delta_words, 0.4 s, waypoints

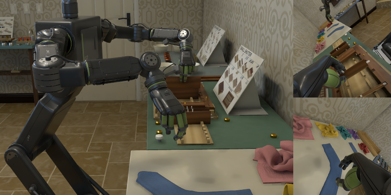R 73 432 1015, 0 100 0, 57 0 -82, 32, tips 15 24 124, 24 70 125, 6 70 125, -10 40 67, -21 39 59. L 173 455 1753, -3 100 0, 1 0 100, 4, tips 15 -38 124, 24 -57 125, 6 -57 125, -10 -43 56, -22 -41 51. Base. Camera 588, -1 30 95, 100 2 0

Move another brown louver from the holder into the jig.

R near 1 open 1t500500500i500500500m500501501r500500499l500500501 L down 36 away 11 tipaway 0 close 4t502484494i498508497m500508496r500500500l500500500 B500500500
